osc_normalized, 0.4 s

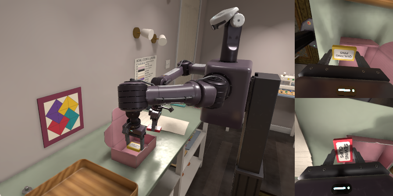R 452 -57 949, 9 2 -100, -21 98 0, 54. L 446 186 950, 0 -13 -99, 100 1 0, 73. Base. Camera -9 959 1517, 43 -84 -32, -88 -46 4

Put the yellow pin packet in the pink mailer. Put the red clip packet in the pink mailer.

[0.169, 0.190, 0.042, 0.005, -0.003, -0.124, 0.06, 0.195, -0.140, 0.039, 0.003, -0.002, 0.000, -0.28, 0.005, -0.004, 0.000]
